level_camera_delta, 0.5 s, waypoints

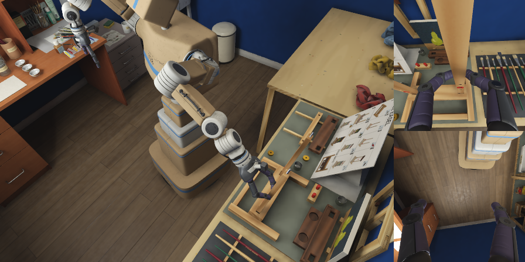R -570 768 1083, 0 100 0, 63 0 -78, 126, tips 0 -74 146, 0 74 147. L 194 845 383, 59 67 -45, -60 0 -80, 17, tips 0 17 145, 0 -16 145. Base. Camera 1100, -5 79 62, 100 6 0

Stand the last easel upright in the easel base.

R500500500500500500500 L496530502500500501486t500471483i500543472 B500500500
